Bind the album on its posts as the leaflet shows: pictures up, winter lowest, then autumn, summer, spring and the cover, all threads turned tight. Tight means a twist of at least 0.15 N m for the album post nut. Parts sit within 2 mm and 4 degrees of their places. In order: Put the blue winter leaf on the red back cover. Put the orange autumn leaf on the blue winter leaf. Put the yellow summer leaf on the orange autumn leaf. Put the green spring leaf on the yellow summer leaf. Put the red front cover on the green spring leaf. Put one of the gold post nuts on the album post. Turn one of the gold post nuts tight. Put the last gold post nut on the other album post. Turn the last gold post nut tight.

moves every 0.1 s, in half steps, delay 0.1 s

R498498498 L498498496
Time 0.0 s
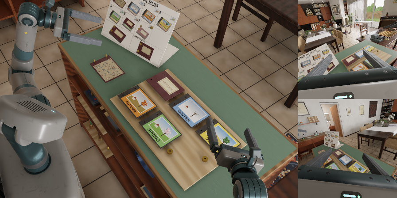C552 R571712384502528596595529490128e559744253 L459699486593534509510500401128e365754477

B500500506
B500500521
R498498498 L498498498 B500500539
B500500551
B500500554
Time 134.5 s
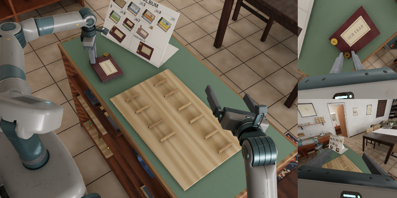C552 R569692404492529595596528499128e575730277 L436787535500600500504500400033e364712490

L500498498502356500500
L500496498500354500500
L498496498500354500500
L498498498500354500500
L500498496500356500500
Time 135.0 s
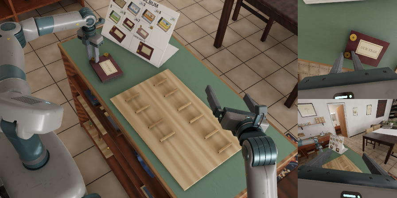C552 R569692404492529595596528499128e575730277 L436787535500600500588500453033e364711490

L500498498500356500500
L500496498502356500500e504494502
L500496498502354500500
L500496498500354500500
L500498496500354500500
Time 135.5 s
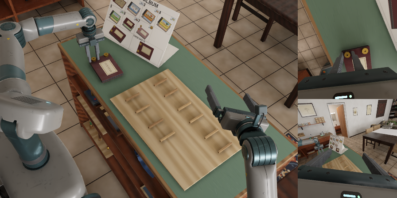C552 R569692404492529595596528500128e575730277 L436787535500600500585500553033e364711490

L498498496500354500500
L500498496500356500500
L498496498500356500500
L500496498500384500500
L500496498500428500500
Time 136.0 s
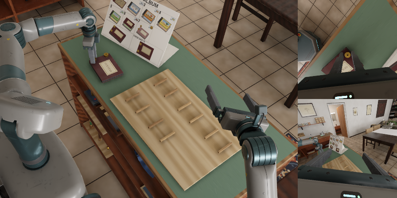C552 R569692404492529595596528500128e575730277 L436787535500600500498500600033e364712489

L500498498
L500498498500492500489
hold
hold
L500498498500528500500
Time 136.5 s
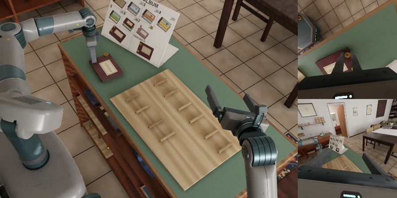C552 R569692404492529595596528500128e575730277 L436787535500600500477500597024e364712490

L500498498500574500497
L500498498500614500500e502494500
L500498498500636500500
L500498498500642500500
L500498498500644500500
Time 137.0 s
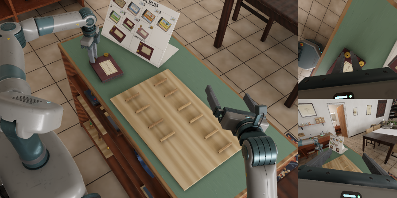C552 R569692404492529595596528500128e575730277 L436787535500600500538500593024e364711490

L500498498500646500500
L500500498500646500500
L500500498500646500500
L500500498500644498500
L500500498500644498500e500496500
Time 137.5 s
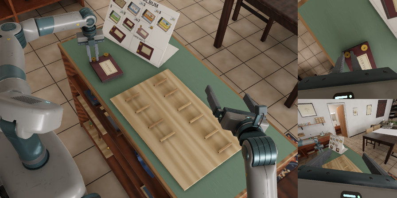C552 R569692404492529595596528500128e575730277 L436787535499600500599501514024e365712490

L500500498500646498500
L500498498500646500500
L500498498500646500500
L500498498500644500500
L500498496500644500500
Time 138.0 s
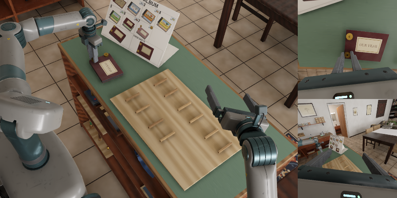C552 R569692404492529595596528499128e575730277 L436787535500600500562500422024e365711490

L500498496500644500500
L500498496500646498500e500496500
L500498498500646498500
L500498498500646500500
L500498498500646500500
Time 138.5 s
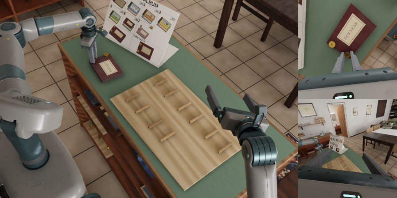C552 R569692404492529595596528500128e575730277 L436787535500600500464500407024e364711490

L500498498500644500500
L500498496500644500500
L500498496500644500500e504494502
L500498496500646500500
L498498498500646500500
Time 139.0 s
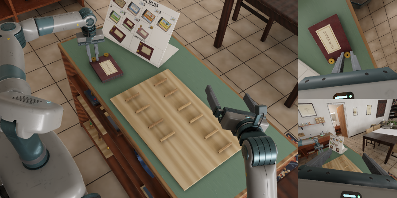C552 R569692404492529595596528499128e575730277 L436787535500600500401500484024e364711490

L498498498500646500500
L498498498500644500500
L498498498500616500500
L500498498500572500500
hold
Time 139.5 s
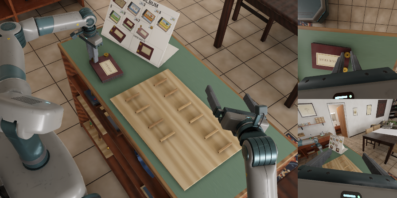C552 R569692404492529595596528499128e575730277 L436787535500600500431500572024e364711490

hold
hold
hold
L498498498500500500509
hold
hold
